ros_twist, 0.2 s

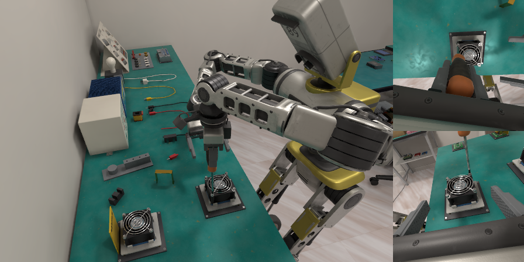R 382 -81 125, 11 92 -38, 99 -12 0, 110. L 433 48 220, 0 1 -100, -39 -92 -1, 29. Base. Camera 649 517 694, -28 -76 -59, -93 37 -3

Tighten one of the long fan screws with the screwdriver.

right_twist: {linear: {x: 0.000, y: 0.000, z: 0.000}, angular: {x: 0.00, y: 0.00, z: 0.00}}
right_gripper: {position: 0.110}
left_twist: {linear: {x: 0.000, y: 0.005, z: 0.000}, angular: {x: 0.01, y: 0.00, z: -2.08}}
left_gripper: {position: 0.000}
cmd_vel: {linear: {x: 0.000, y: 0.000}, angular: {z: 0.00}}
